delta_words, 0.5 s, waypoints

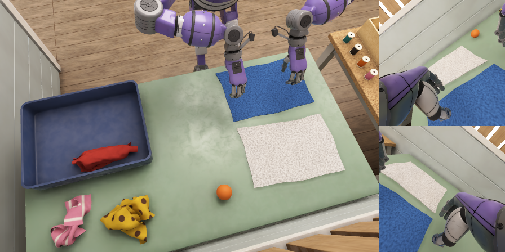R 192 888 522, 0 100 0, 25 0 -97, 44, tips 15 17 124, 21 76 125, 4 77 125, -13 76 122. L 406 888 578, 0 100 0, -25 0 97, 44, tips 15 -17 125, 21 -76 125, 4 -77 125, -12 -76 122. Base. Camera 1040, 1 93 37, 100 -1 0

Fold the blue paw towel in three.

R right 1 tipaway 0 open 1t500500500i500500500m500500500 L right 1 tipaway 0 open 1t500500499i500500501m500499499 B494538500
